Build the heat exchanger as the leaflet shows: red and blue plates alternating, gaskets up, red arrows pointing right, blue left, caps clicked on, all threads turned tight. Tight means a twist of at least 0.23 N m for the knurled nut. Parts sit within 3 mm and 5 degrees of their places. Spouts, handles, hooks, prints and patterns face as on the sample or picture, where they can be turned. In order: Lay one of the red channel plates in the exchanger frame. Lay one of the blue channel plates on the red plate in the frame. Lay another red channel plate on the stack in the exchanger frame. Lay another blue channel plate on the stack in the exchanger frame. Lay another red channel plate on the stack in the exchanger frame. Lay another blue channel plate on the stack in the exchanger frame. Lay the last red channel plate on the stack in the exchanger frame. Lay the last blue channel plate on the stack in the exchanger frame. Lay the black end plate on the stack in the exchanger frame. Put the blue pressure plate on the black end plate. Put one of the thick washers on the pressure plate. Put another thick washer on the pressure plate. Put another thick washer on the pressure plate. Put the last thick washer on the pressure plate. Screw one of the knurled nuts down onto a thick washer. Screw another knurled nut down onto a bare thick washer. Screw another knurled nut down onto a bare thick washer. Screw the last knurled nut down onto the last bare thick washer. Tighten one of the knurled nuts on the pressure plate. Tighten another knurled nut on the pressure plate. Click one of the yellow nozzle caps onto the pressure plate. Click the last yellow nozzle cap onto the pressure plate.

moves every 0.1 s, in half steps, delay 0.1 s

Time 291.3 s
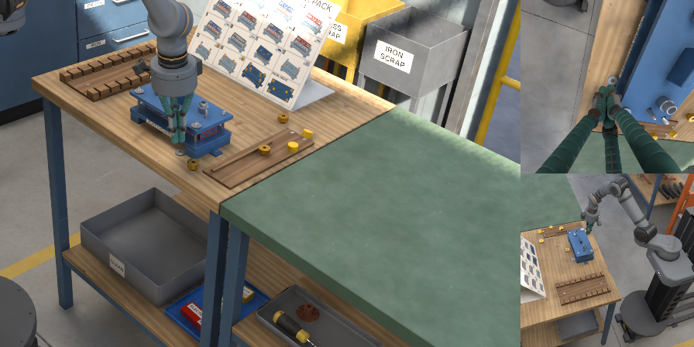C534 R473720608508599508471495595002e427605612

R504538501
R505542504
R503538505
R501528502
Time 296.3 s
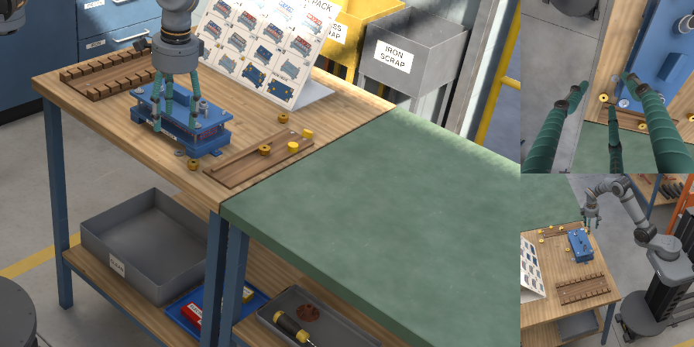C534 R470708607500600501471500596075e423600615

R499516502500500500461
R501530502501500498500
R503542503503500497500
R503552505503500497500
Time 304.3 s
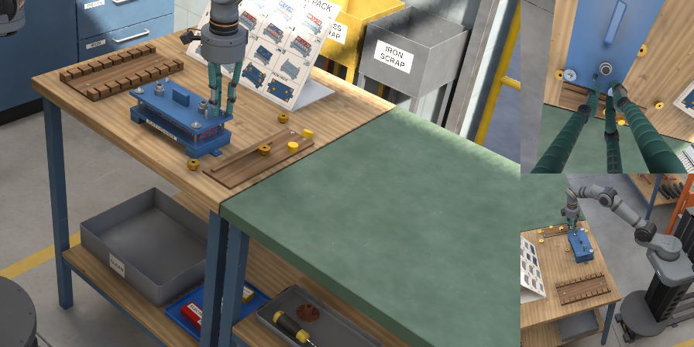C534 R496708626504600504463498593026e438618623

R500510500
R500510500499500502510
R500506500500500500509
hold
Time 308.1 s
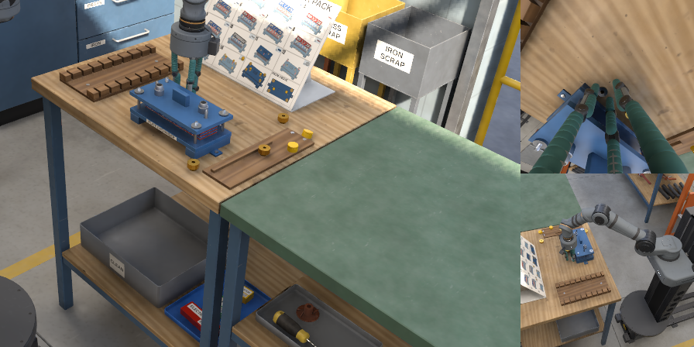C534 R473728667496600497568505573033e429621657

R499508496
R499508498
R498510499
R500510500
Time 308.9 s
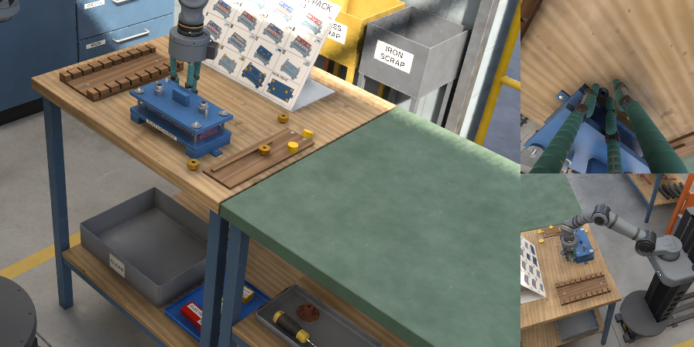C534 R472730666497600497568504573033e430622657

hold
hold
hold
R500502500498500501484
R499502502
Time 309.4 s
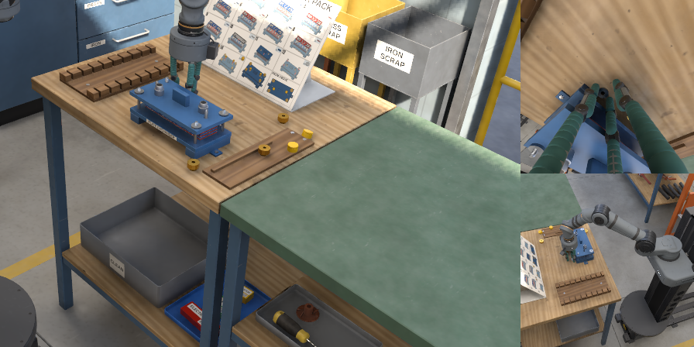C534 R472731666497600497568505573033e430622657

R500502500500500500500
hold
hold
hold
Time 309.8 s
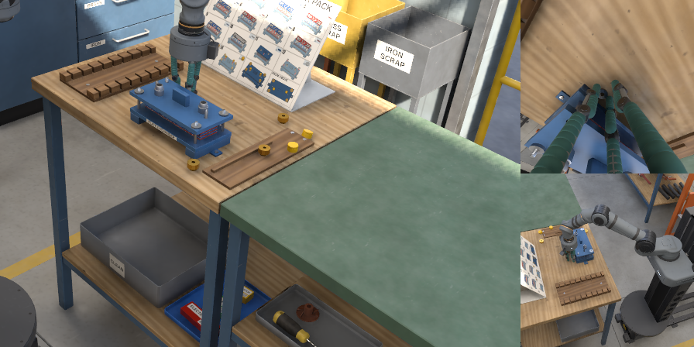C534 R472731666496600496568505573027e430622657

hold
hold
hold
hold
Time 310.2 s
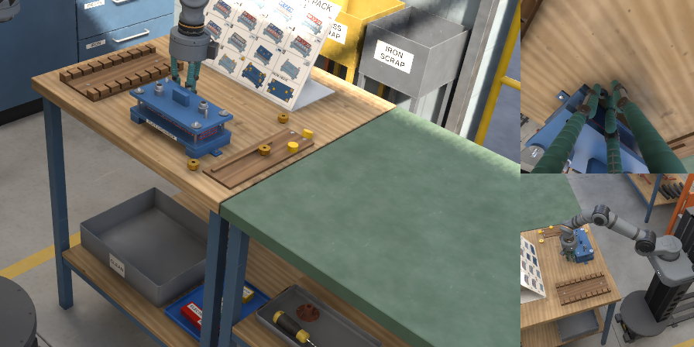C534 R472731666496600496568505573026e430622657

hold
hold
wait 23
R501500498
R502488501
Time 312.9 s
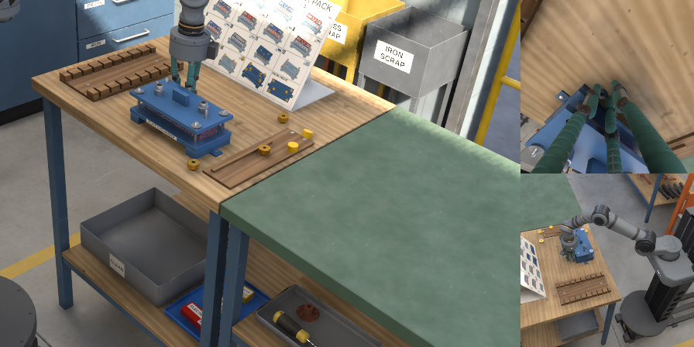C534 R472731666496600496568505573026e430622657

R502472501
R501448502
R501426502500502500500
R503408503500514500500
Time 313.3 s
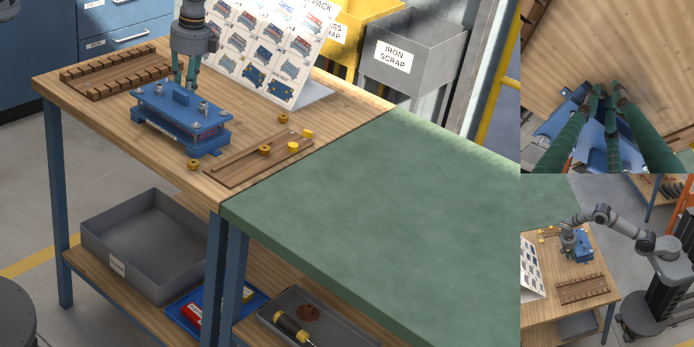C534 R473724666497600496568505573026e428618657

R503400503499528502500
R499406504500548500500
R493422502500566500500
R482448499500578500500
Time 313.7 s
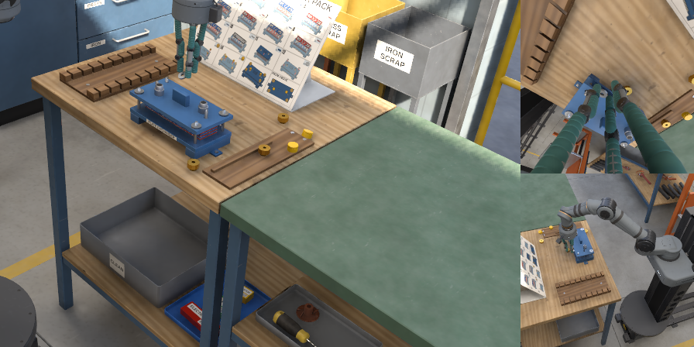C534 R473704667497600497582504557025e423609655

R471472493500582500500
R462494488500584500500
R456506487500586500500
R456514487499586502500
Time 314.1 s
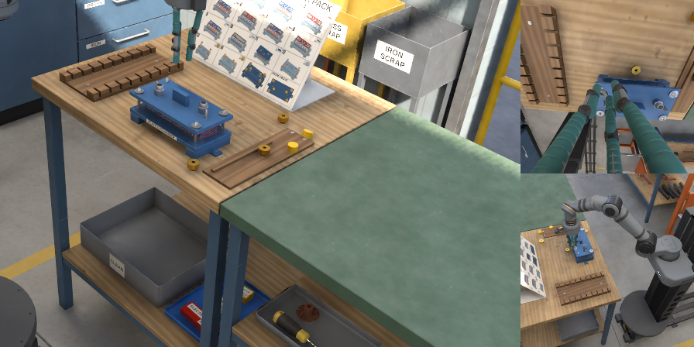C534 R467696666496600500600504499025e416603654

R457518489501582502500
R467522492501566502500
R479524494499550502500
R490520497499530502500
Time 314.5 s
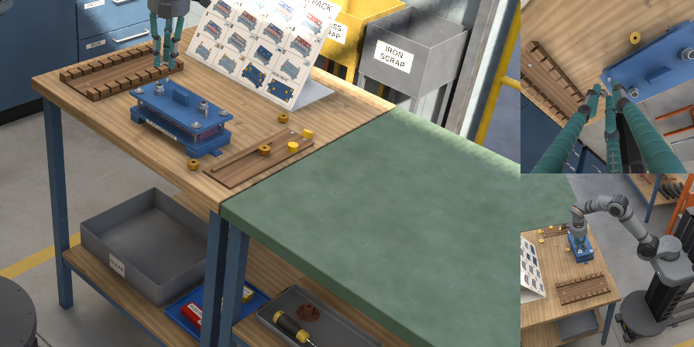C534 R459699663496600504585505447025e410600653

R496514499499512502500
hold
hold
hold
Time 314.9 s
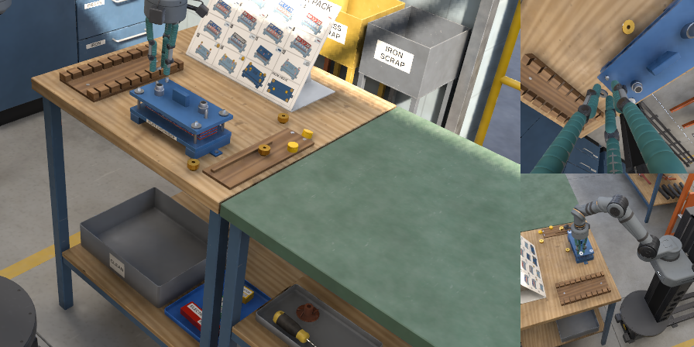C534 R457703663496600504573506432025e410601654

hold
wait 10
R504502499
R507504498
R509506497
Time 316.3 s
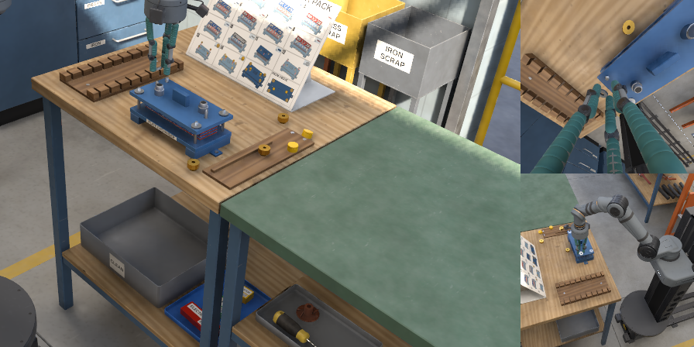C534 R457703663496600504573506432025e410601654

R509504497501502498500
R509504497
R509504498
R509504497
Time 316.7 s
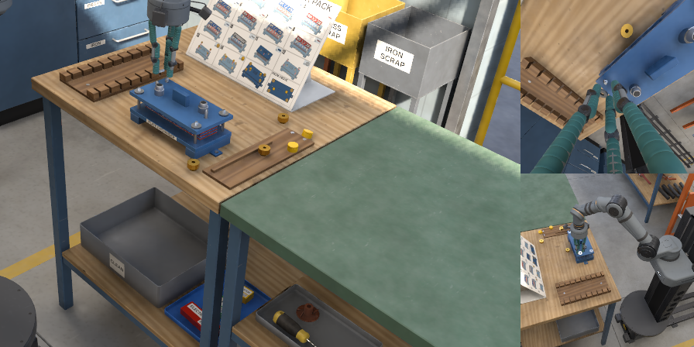C534 R459704662496600504573506431025e412602653

R509506497
R509506498
R509504498
R509504497
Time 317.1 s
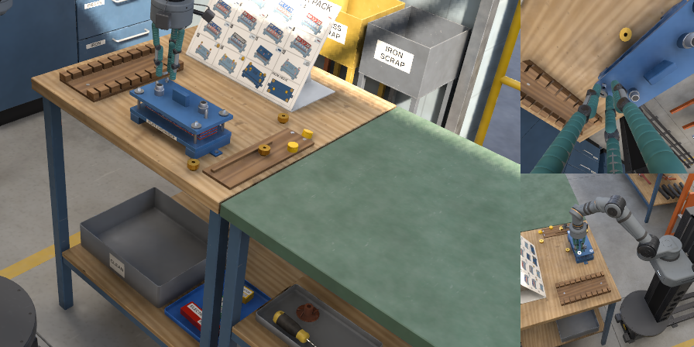C534 R461706661496600504573506432025e414603653

R509504497
R507506498
R506508500
R504508499
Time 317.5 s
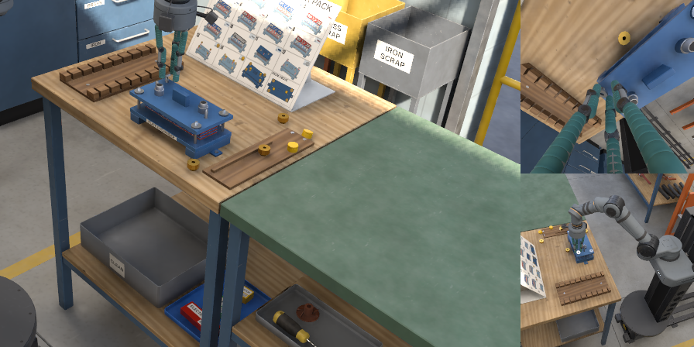C534 R463707661496600504573506432025e415605652

R501510498
R501510498
R500510500
R500510500
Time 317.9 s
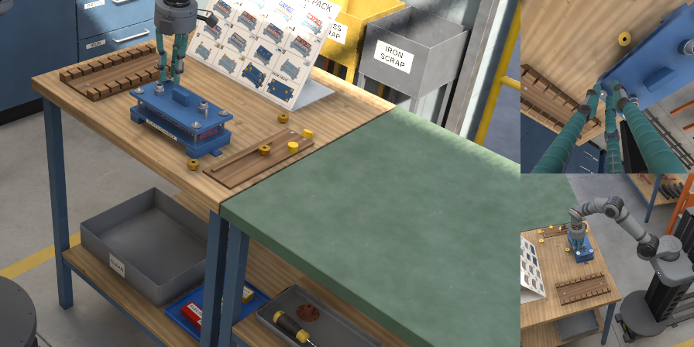C534 R464709661496600504573506431025e416606652

R500510500498500499510
R500506500500500500507
hold
hold
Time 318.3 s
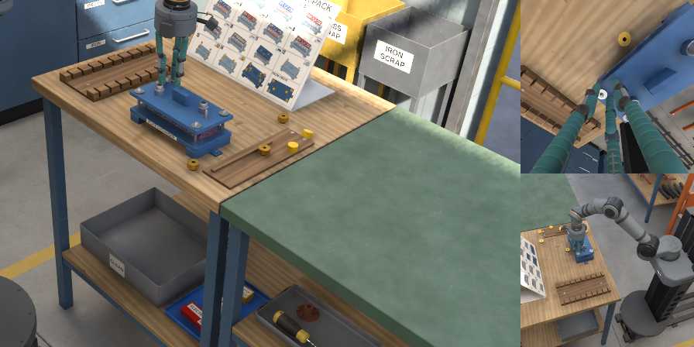C534 R464710661496600504573505431030e417607652

R500500500
hold
hold
R502492501498496499500
R504482499498490499500
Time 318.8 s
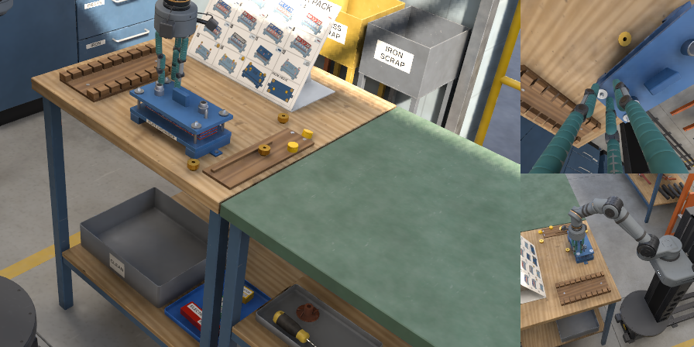C534 R464710661496600504573505432033e417607652

R516474496500476500500
R531470493499460502510
R553474489498442501500
R566482489498426501500
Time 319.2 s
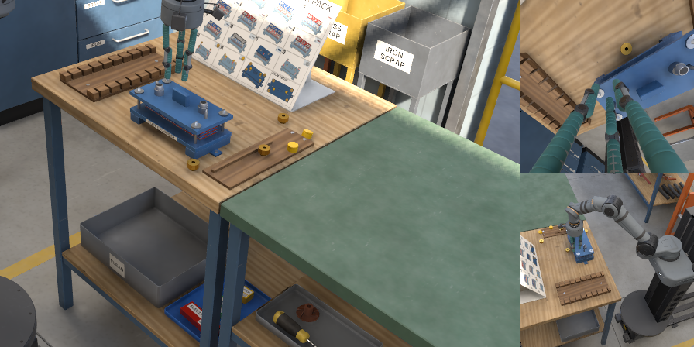C534 R469704660495600502587505451034e418606652

R574490489499418504500
R574496489499416504500
R562512487501416504500
R545532489501416504500
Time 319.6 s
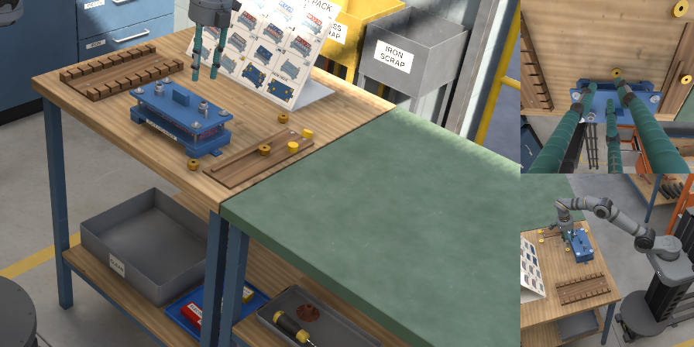C534 R484702657493600496599507510043e431617648

R526558489501416504500
R509576492501420504500
R500574494501436504500
R497560495501452504500
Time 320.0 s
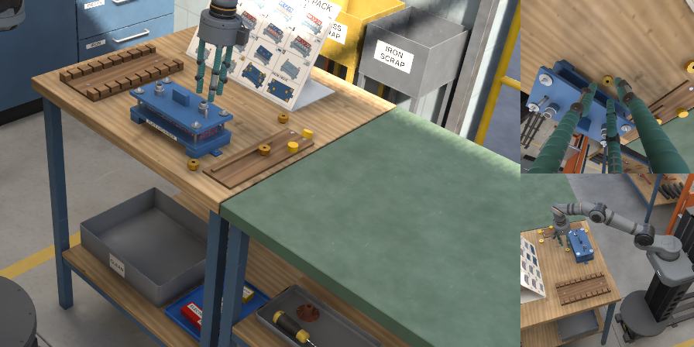C534 R489716655492599492575511565043e439630647

R497538495501472502500
R499520498502488501500
R500506500
R500502500
